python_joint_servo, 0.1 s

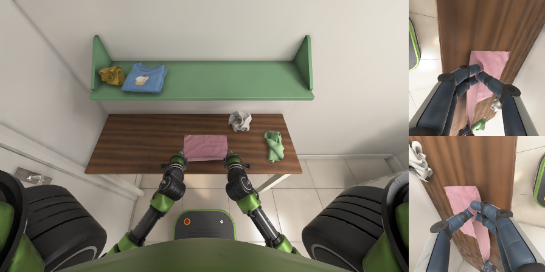R joints -32 -32 130 -49 -42 -122, 405 -118 885, 52 6 -85, -85 7 -51, 0, tips 0 -10 144, 12 -3 145, -12 -2 146. L joints -35 -31 130 -51 -44 -120, 405 108 884, 52 -7 -85, 86 7 51, 0, tips 0 7 145, 12 -3 146, -12 -1 146. Torso joints 623. Base. Camera 98 0 1614, 52 0 -85, 0 -100 0
right.servo_j([-0.566, -0.562, 2.276, -0.863, -0.730, -2.127])
right.gripper.move(0.000)
right.move_thumb(0.000, -0.010, 0.144)
right.move_index(0.012, -0.003, 0.145)
right.move_middle(-0.012, -0.002, 0.146)
left.servo_j([-0.606, -0.546, 2.267, -0.884, -0.764, -2.102])
left.gripper.move(0.000)
left.move_thumb(0.000, 0.007, 0.145)
left.move_index(0.012, -0.003, 0.146)
left.move_middle(-0.012, -0.001, 0.146)
torso.move(0.623)
base.move(0.000, 0.000, 0.000)

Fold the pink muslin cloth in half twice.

right.servo_j([-0.431, -0.411, 2.284, -0.503, -0.864, -2.506])
right.gripper.move(0.001)
right.move_thumb(0.000, 0.011, 0.133)
right.move_index(0.012, -0.017, 0.137)
right.move_middle(-0.012, -0.018, 0.137)
left.servo_j([-0.475, -0.396, 2.270, -0.548, -0.891, -2.454])
left.move_thumb(0.000, -0.014, 0.133)
left.move_index(0.012, 0.015, 0.137)
left.move_middle(-0.012, 0.017, 0.137)
